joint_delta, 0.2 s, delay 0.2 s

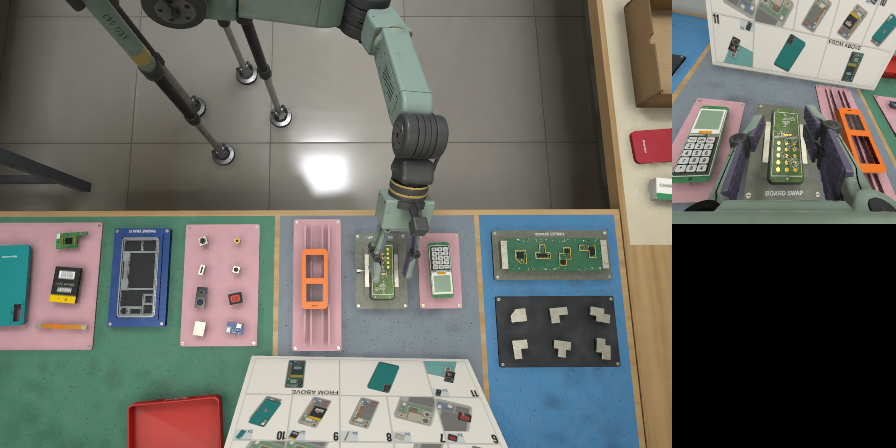R joints -63 73 67 99 92 61 2, 865 33 70, 60 -55 -58, -57 -81 17, 50. Torso joints 562. Base. Camera 820 -65 775, -11 9 -99, 58 82 0

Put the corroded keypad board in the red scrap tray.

R494494508516508498497500
